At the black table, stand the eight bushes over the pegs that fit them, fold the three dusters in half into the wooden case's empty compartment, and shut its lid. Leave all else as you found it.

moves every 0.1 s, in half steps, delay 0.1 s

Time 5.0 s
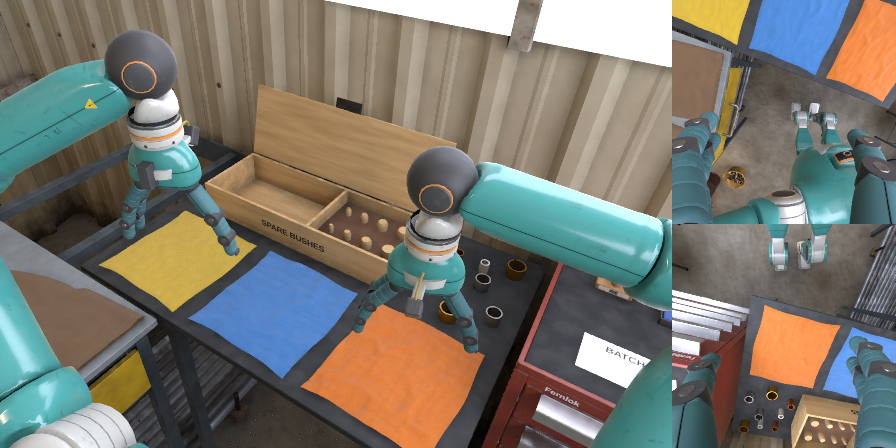C538 R531626355500600500404500529126t500425646i512574647m488574647e596585324 L451607378500600500596500471126t500575645i512426647m488426647e388585360

hold
B501501500
B505505499
B510510498
B515515497
B519520496
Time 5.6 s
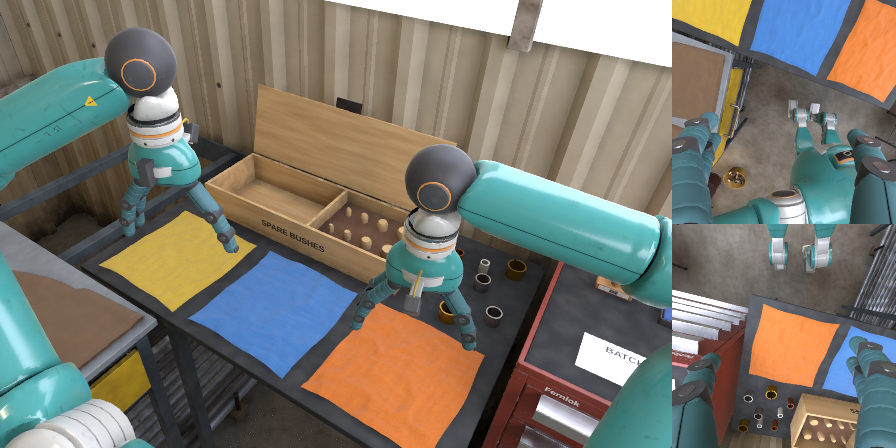C538 R529626358500600501404500529126t500425646i512574647m488574647e594585328 L449607381500600500596500471126t500575645i512426647m488426647e386584365

B523524495
B527528494
B530531494
B533533493
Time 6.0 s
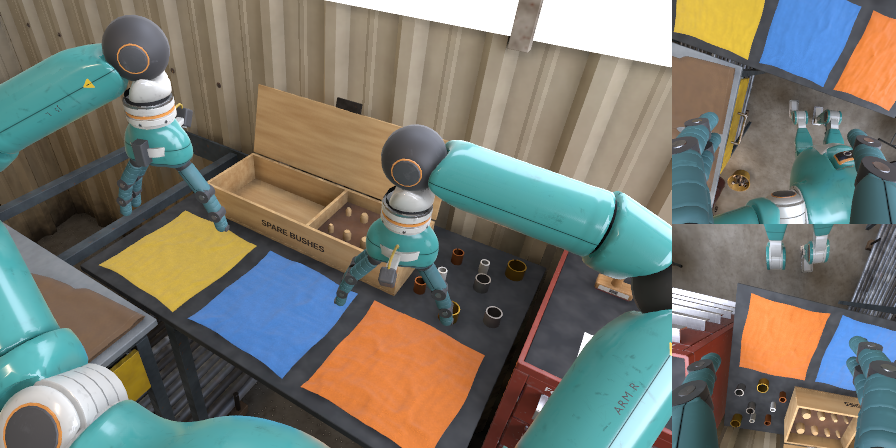C538 R523626370500600501405500531126t500425646i512574647m488574647e587585340 L443607395500600500595500469126t500575645i512426647m488426647e380584380

B535535493
B536536493
B536537492
B536537492
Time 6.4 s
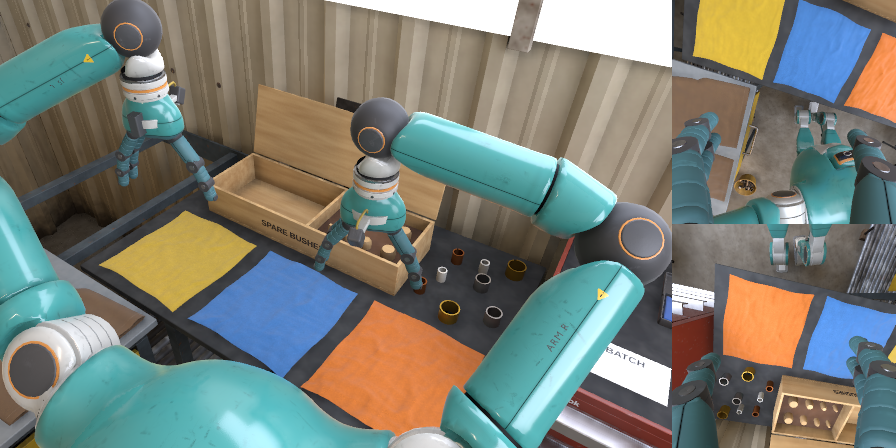C538 R515626389500600500405500533126t500425646i512574647m488574647e578585357 L436607415500600500595500467126t500575645i512426647m488426647e372584402

B535536493
B534535493
B532532493
B529530494
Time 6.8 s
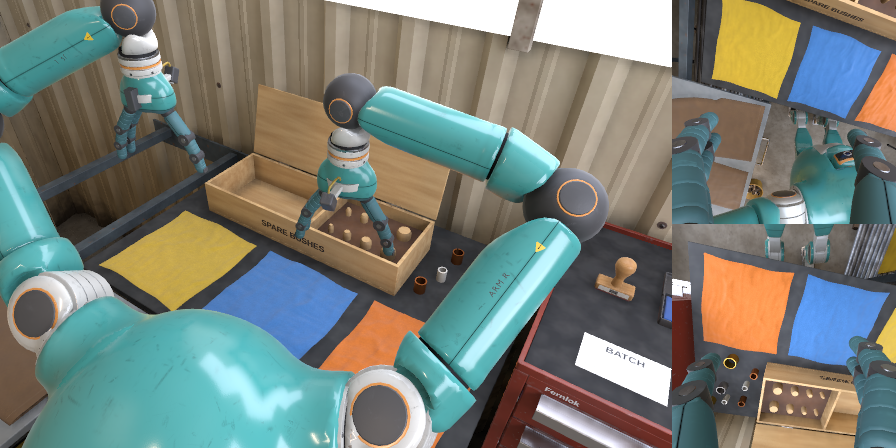C538 R507626407500600500406500535126t500425646i512574647m488574647e569585374 L428607435500600500594500465126t500575645i512426647m488426647e364585423

B526526495
B522522496
B517518496
B513514497
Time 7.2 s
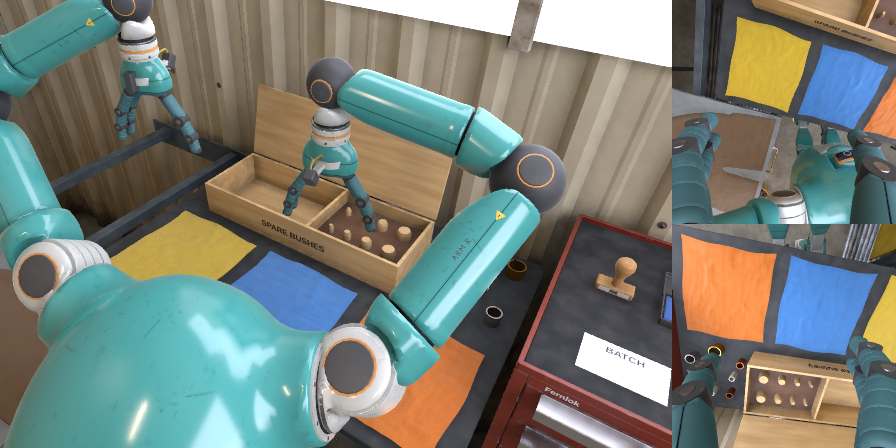C538 R501626420500600500407500536126t500425646i512574647m488574647e564585385 L423607449500600500593500464126t500575645i512426647m488426647e359585437

B508509498
hold
hold
hold
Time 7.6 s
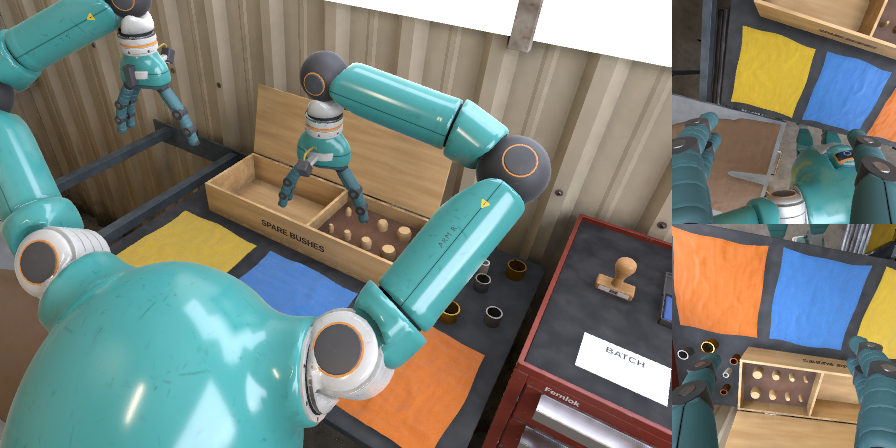C538 R500626424500600500407500537126t500425646i512574647m488574647e562585387 L422607453500600500593500463126t500575645i512426647m488426647e358585440

R506502499500504500500t500507500i500493500m500493500
R512506500500510500500t500512500i500488500m500488500
R522512500500518500500t500511500i500489500m500489500
R532516499500524500500t500509499i500490499m500490499
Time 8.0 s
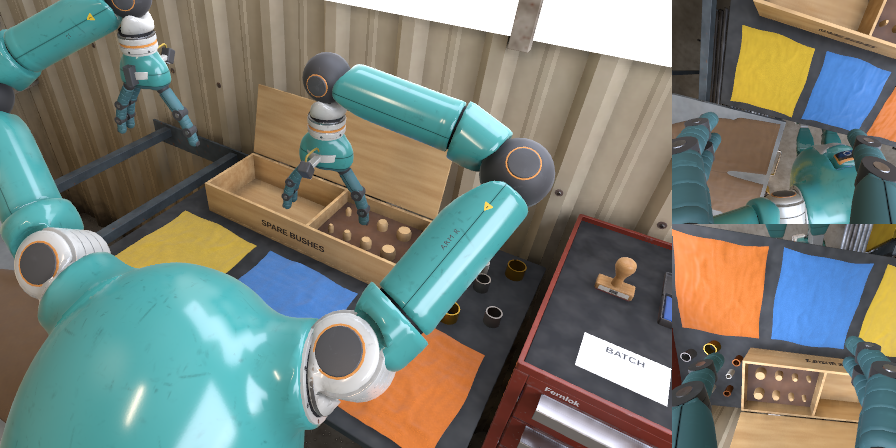C538 R502627423500600500409500541114t500434646i512565647m488565647e564585385 L422607453500600500593500463126t500575645i512426647m488426647e358585440

R542520498500530500500t500507500i500489500m500489500
R544524498500534500500t500506500i500489500m500489500
R547524497500536500500t500506500i500488500m500488500
R549524498500538500500t500506500i500489500m500489500
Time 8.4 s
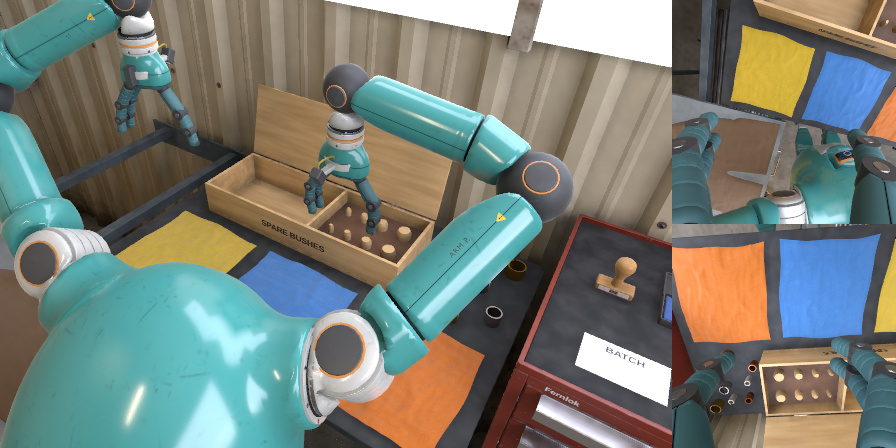C538 R510632423500600500421500561093t500442646i512553647m488553647e571589379 L422607453500600500593500463126t500575645i512426647m488426647e358585440

R549524498500538500500t500507500i500490500m500490500
R547524497500536500500t500508500i500495500m500495500e523512465
R547524497500536500500t500509500i500496500m500496500e521510464
R547522497500536500500t500509500
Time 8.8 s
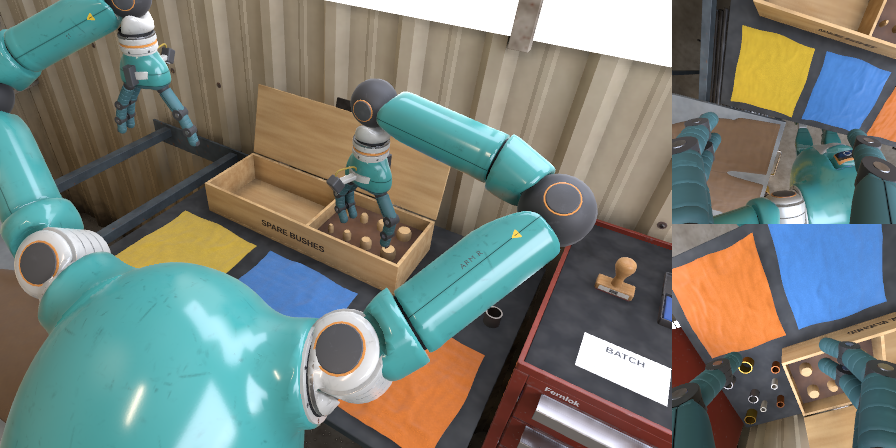C538 R521637422500600500441500581075t500450646i512543647m488543647e576592372 L422607453500600500593500463126t500575645i512426647m488426647e358585440

R549524498500538500500t500504500i500493500m500493500
R549524498500538500500t500499500i500499500m500499500
R549524498500536500500t500504500i500497500m500497500
R547524497498536499500t500502500i500502500m500502500
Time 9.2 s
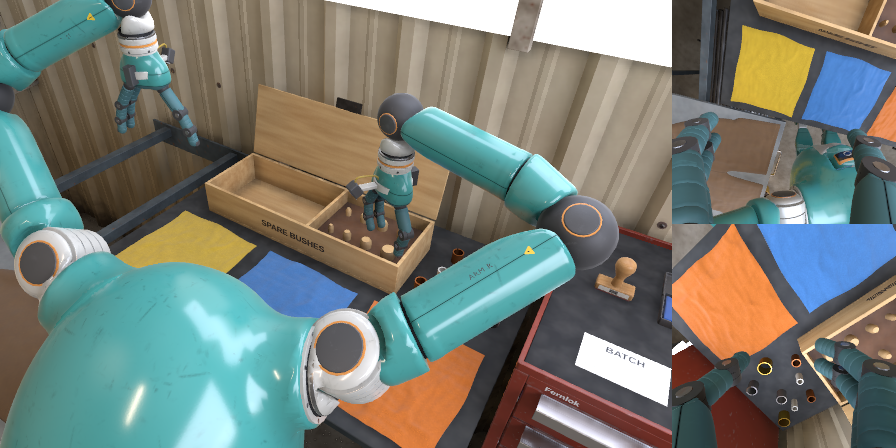C538 R531642422500600500466500594067t500455646i512539647m488539647e580596365 L422607453500600500593500463126t500575645i512426647m488426647e358584440

R547524497500536500500i500502500m500502500
R547524497500536500500
R547524497500536500500
R547524497500538500500
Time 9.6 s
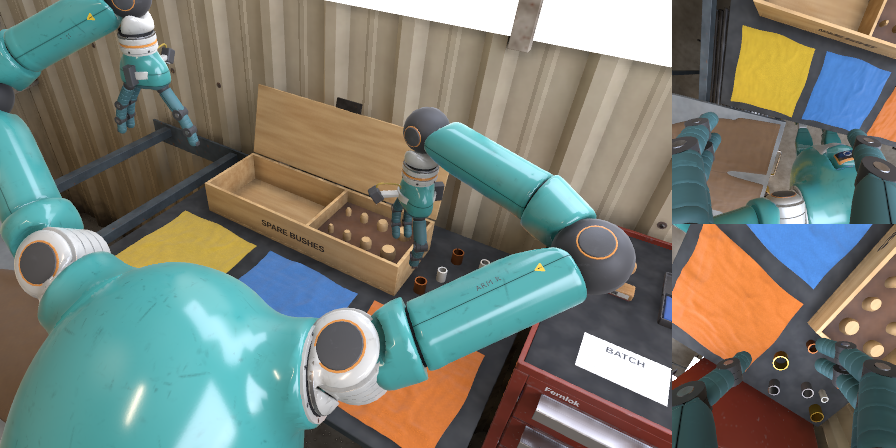C538 R542647421500600500492500600065t500458646i512540647m488540647e583600359 L422607453500600500593500463126t500575645i512426647m488426647e358584440

R549524498500538500500
R549524498500536500500
R546524499501536498500
R544528498501534498500
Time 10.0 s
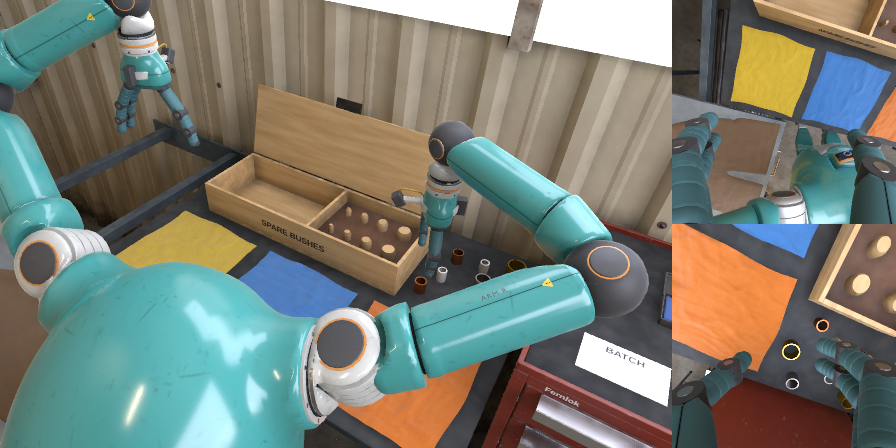C538 R552653420499600500520500598066t500458646i512540647m488540647e585603353 L422607453500600500593500463126t500575645i512426647m488426647e358584440

R542534498500532500500
R537542498500528500500
R532552499500524500500
R526556500500520500500
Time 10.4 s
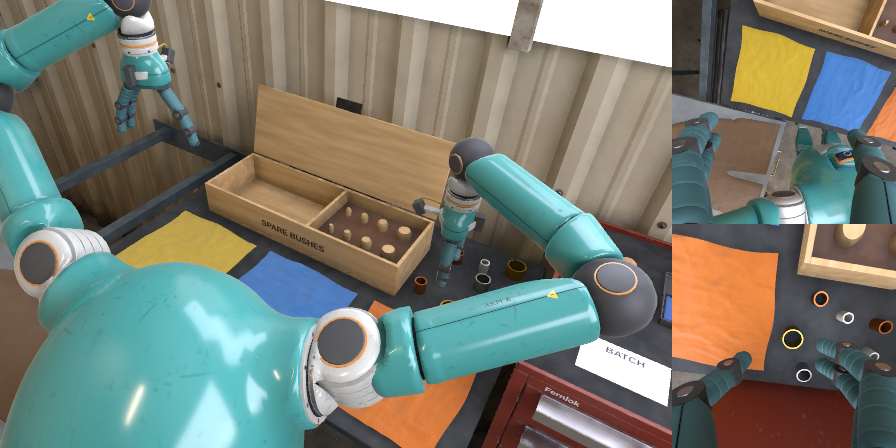C538 R561661420500600500542500591066t500458646i512541647m488540647e587607350 L422607453500600500593500463126t500575645i512426647m488426647e358584440

R523554501500518500500e502506494
R519548500500514500500
R512534500500510500500
R507522500501506498500
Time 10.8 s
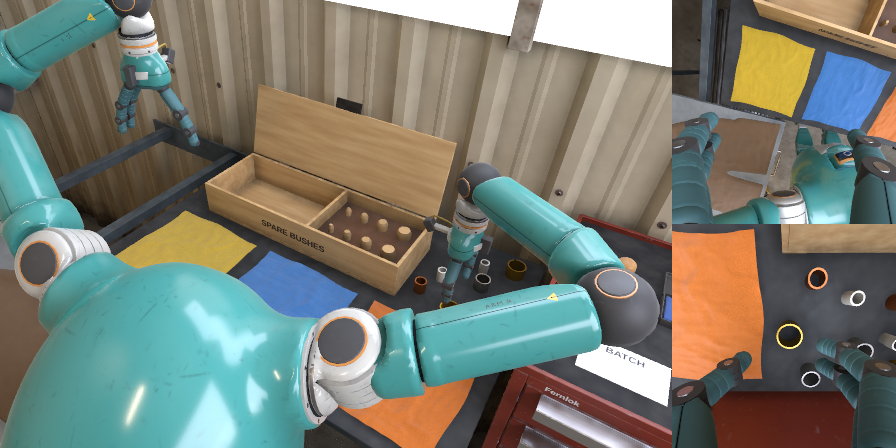C538 R565672420499600500553500585066t500458646i512541647m488541647e587608349 L422607453500600500593500463126t500575645i512426647m488426647e358585440

R504510501
R502504501500502500500
hold
hold
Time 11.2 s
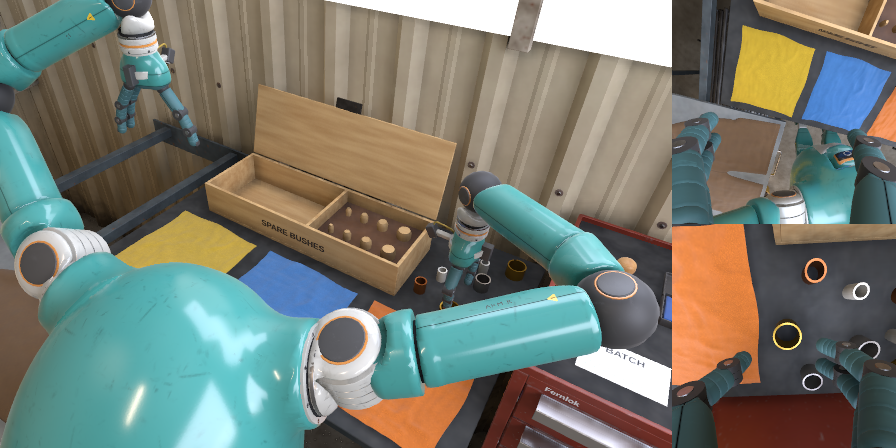C538 R566674420500600500555500584066t500458646i512541647m488541647e587609349 L422607453500600500593500463126t500575645i512426647m488426647e358585440

hold
hold
hold
R499498502
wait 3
R500506500
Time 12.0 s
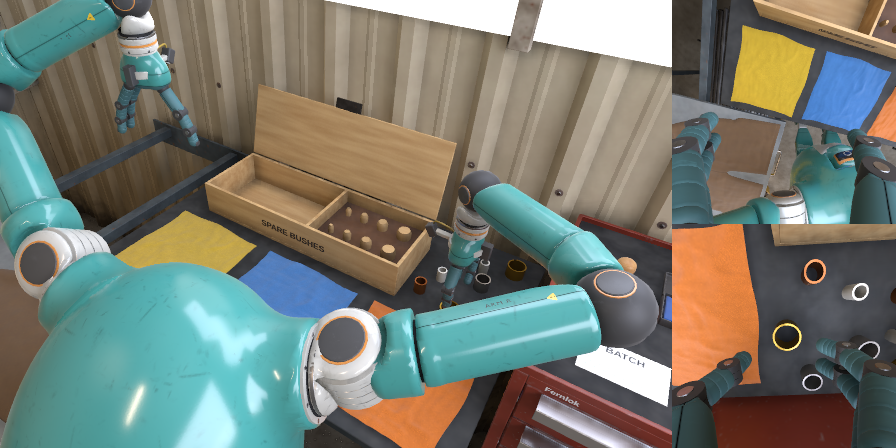C538 R566674420500600500555500584066t500458646i512541647m488541647e587608349 L422607453500600500593500463126t500575645i512426647m488426647e358585440

R499512502
R498520503
R499526504
R499532504
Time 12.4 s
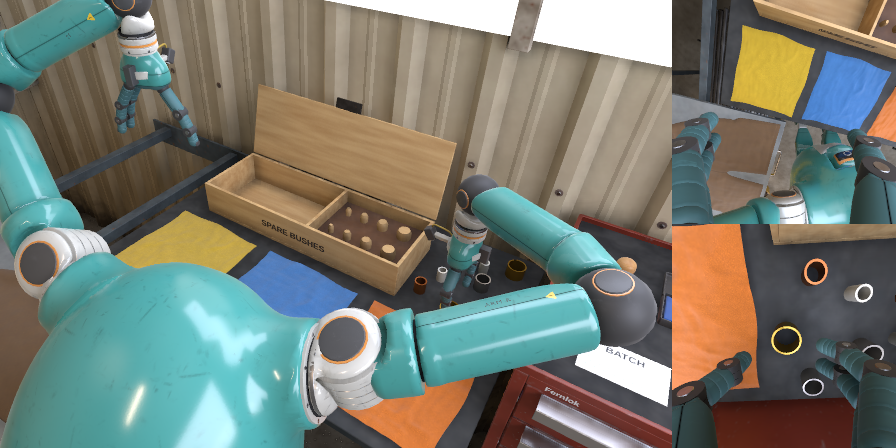C538 R566678421500600500555500584066t500458646i512541647m488541647e587609350 L422607453500600500593500463126t500575645i512426647m488426647e358585440

R499536504
R499538504
R499534502500498500500
R499530502
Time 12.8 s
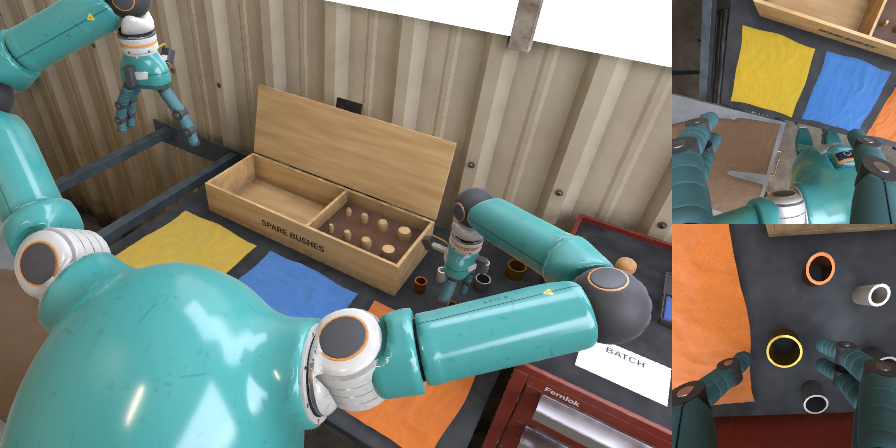C538 R566685422500600500554500584066t500458646i512541647m488541647e588611353 L422607453500600500593500463126t500575645i512426647m488426647e358585440

R500524500
R500518500
R500512500
hold
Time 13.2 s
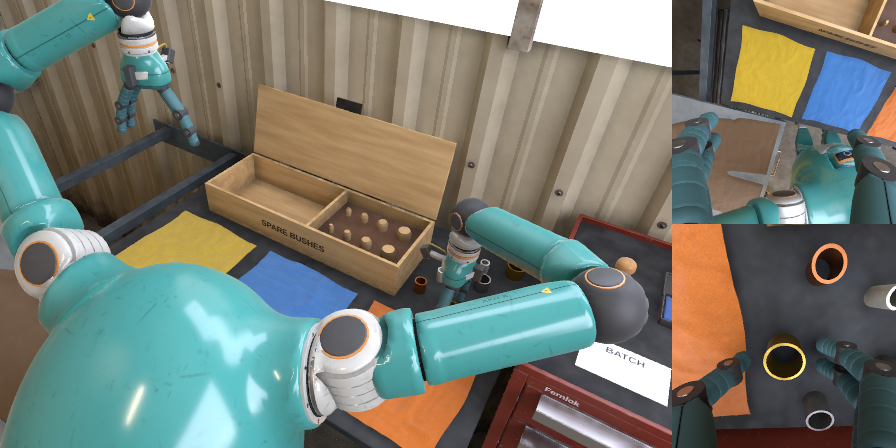C538 R566690422500600500554500584066t500458646i512541647m488541647e588612353 L422607453500600500593500463126t500575645i512426647m488426647e358585440

R500502500
hold
hold
Rt500505500i500495500m500495500
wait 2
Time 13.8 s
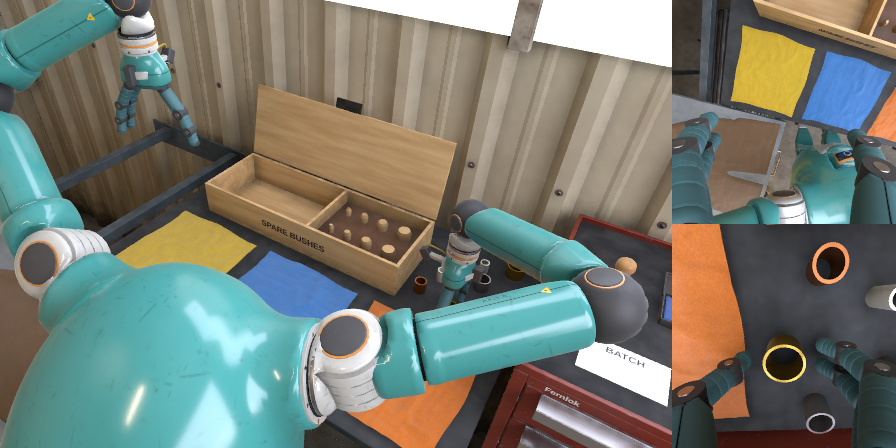C538 R566690422500600500554500584060t500461646i512538647m488538647e588612354 L422607453500600500593500463126t500575645i512426647m488426647e358585440

Rt500505500i500495500m500495500
Rt500505500i500495500m500495500
Rt500505500i500495500m500495500
Rt500506500i500495500m500495500
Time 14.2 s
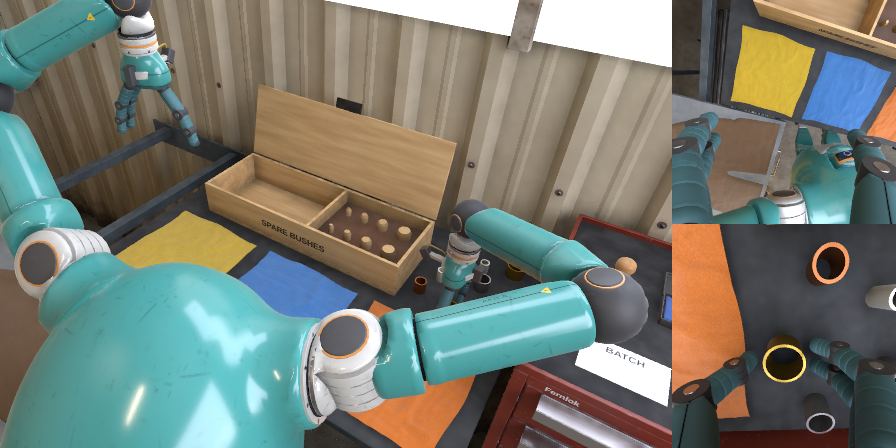C538 R566690422500600500554500584050t500466646i512533647m488533647e588612353 L422607453500600500593500463126t500575645i512426647m488426647e358585440

Rt500506500i500495500m500495500
Rt500506500i500494500m500494500
Rt500506500i500494500m500494500
Rt500506500i500494500m500494500
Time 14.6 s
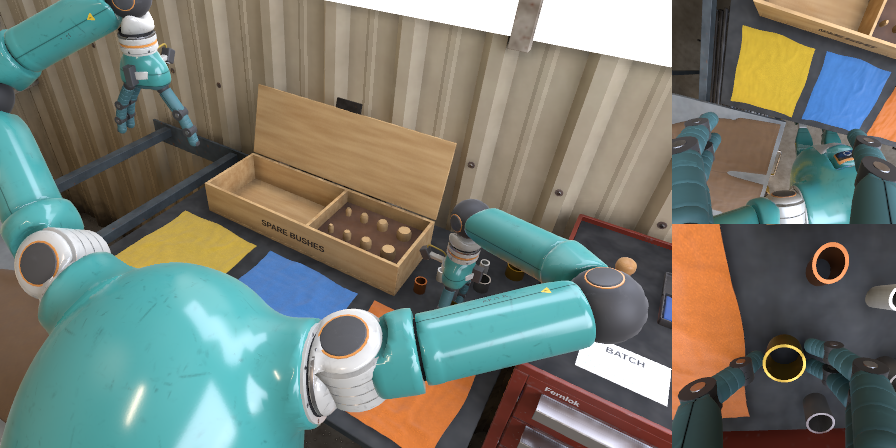C538 R566690422500600500554500584038t500472646i512527647m488527647e588612353 L422607453500600500593500463126t500575645i512426647m488426647e358585440

Rt500501500i500494500m500499500
Rt500500499i500494499
Rt500506498i500497499m500496499
Rt500512497i500495498m500492498
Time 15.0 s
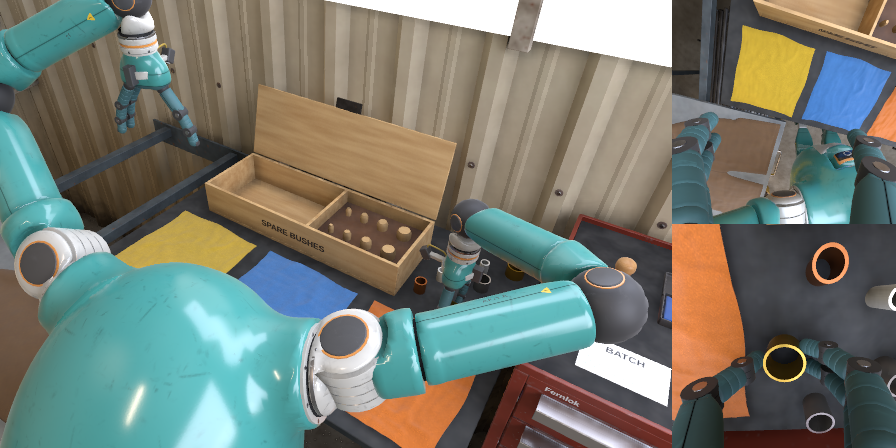C538 R566690422500600500554500584036t500472646i512523647m488526647e588612353 L422607453500600500593500463126t500575645i512426647m488426647e358585440

Rt500514496i500495498m500491497
Rt500512497i500494498m500491498
Ri500493498
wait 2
R500494500
R500486500
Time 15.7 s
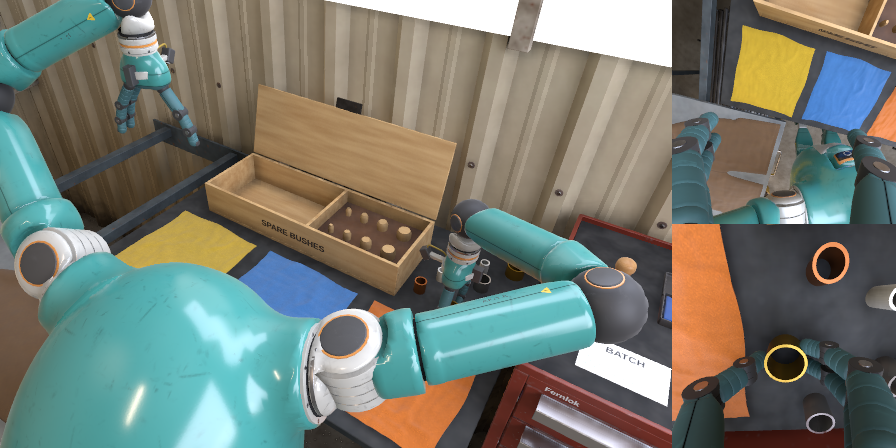C538 R566690422500600500554500584033t500475646i512524647m488526647e588612353 L422607453500600500593500463126t500575645i512426647m488426647e358585440

R499474502
R499464502
R498454503t500511497i500492498m500490497
R495448508500496500500t500513496i500491497m500489497
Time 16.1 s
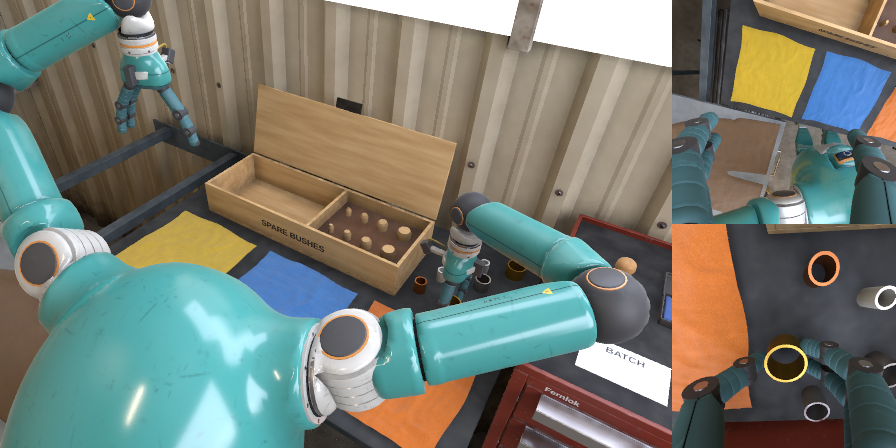C538 R565684422500600500554500584033t500475646i512524647m488526647e588610352 L422607453500600500593500463126t500575645i512426647m488426647e358585440

R487446516500488500500t500514496i500490497m500488497e493480515
R479446525498482499500
R469448533498474499500
R465452539500468500500
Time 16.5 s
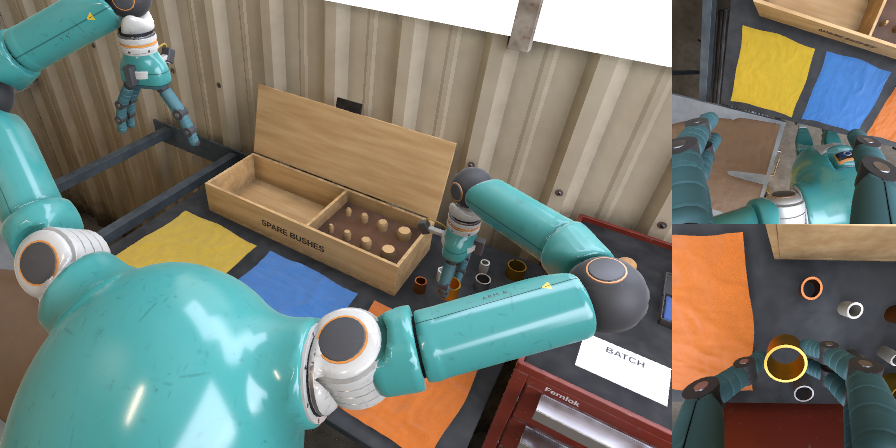C538 R562672426500600500546500589033t500475646i512523646m488526647e586607358 L422607453500600500593500463126t500575645i512426647m488426647e358584440

R462458544500466500500
R458468547500468500500
R457480548500470500500
R457488551502470501500
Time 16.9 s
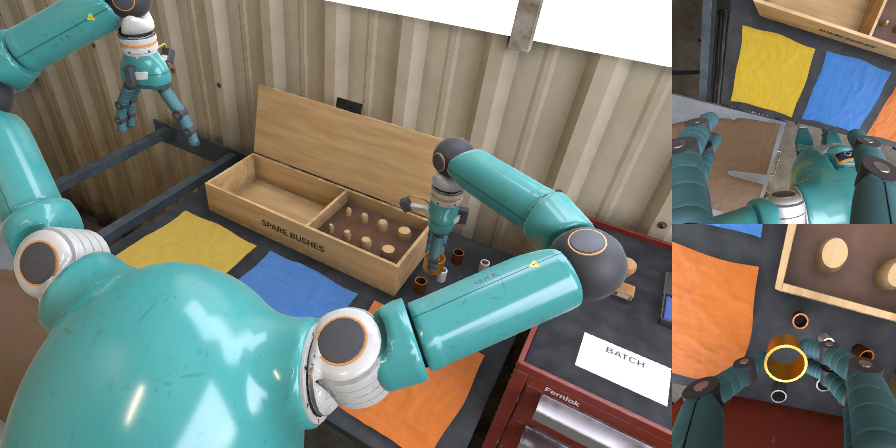C538 R554664436500600500523500597033t500475646i512523646m488526647e582604369 L422607453500600500593500463126t500575645i512426647m488426647e358584440

R457496551500472500500e475490557
R458500549500474500500e473492556
R462500544500476500500e474496550
R466500538502478501500e478498541
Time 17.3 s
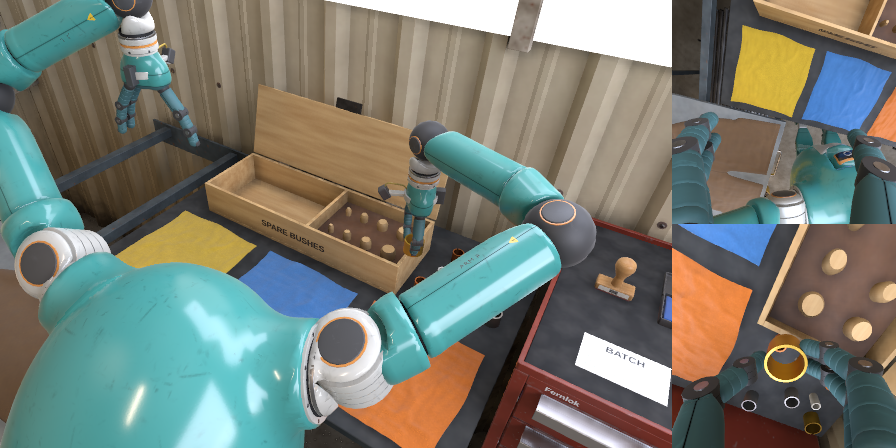C538 R545663447500600499502501600033t500475646i512523646m488526647e577603382 L422607453500600500593500463126t500575645i512426647m488426647e358585440

R477500528502484501500
R486498517502490501500
R493500507
hold
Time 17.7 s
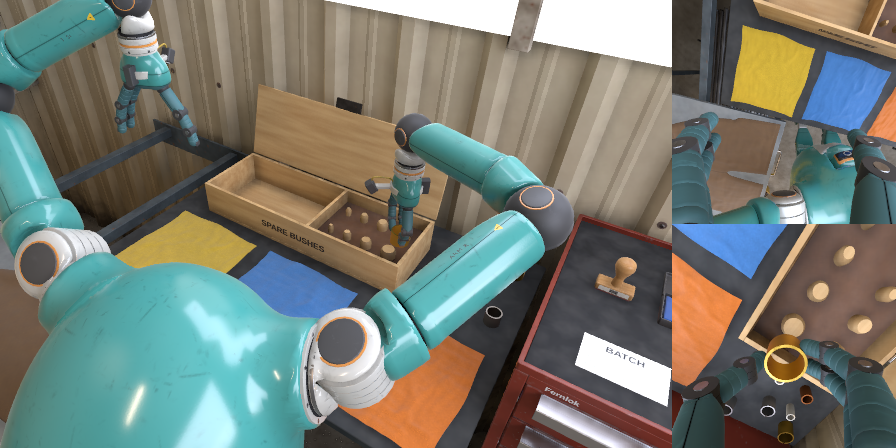C538 R540663452500600500492500600033t500475646i512523646m488526647e574603386 L422607453500600500593500463126t500575645i512426647m488426647e358585440

hold
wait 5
R499502502
R495504504499498497500
R490508505499496497500
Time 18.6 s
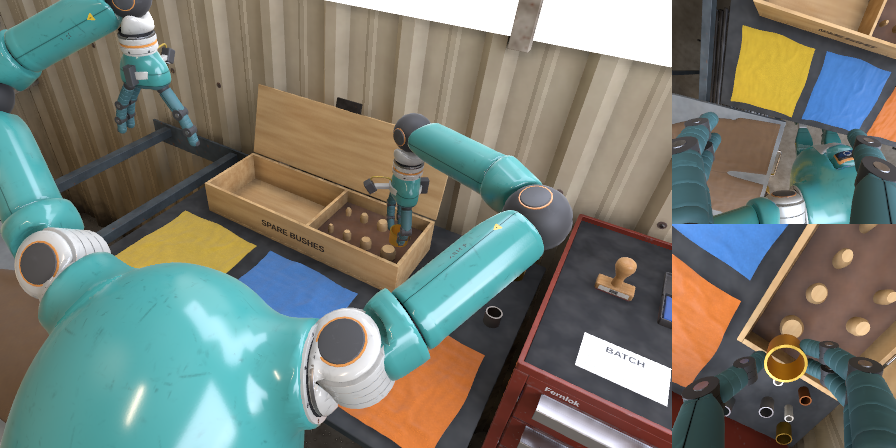C538 R540664452500600500492500600033t500475646i512523646m488526647e574603386 L422607453500600500593500463126t500575645i512426647m488426647e358585440

R484510506500496500500
R483514508500496500500
R486518507
R490518505500498500500
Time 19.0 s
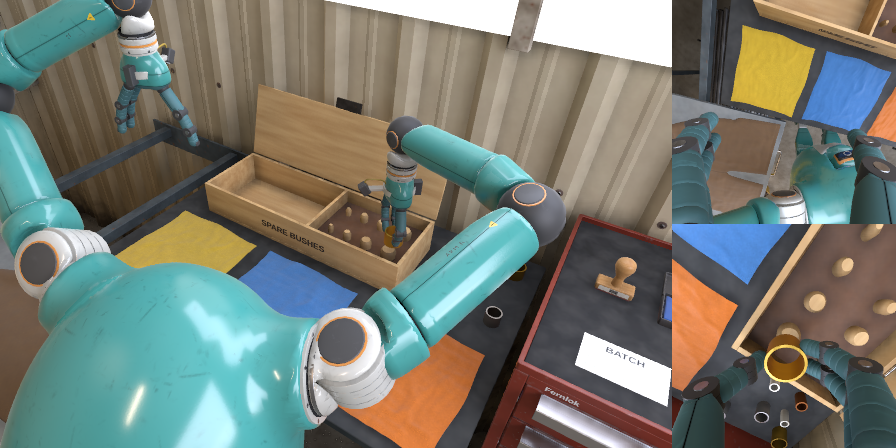C538 R537666454501600500489500599033t500475646i512523646m488526647e573604389 L422607453500600500593500463126t500575645i512426647m488426647e358585440

R494516501
R500512500
R500508500
hold
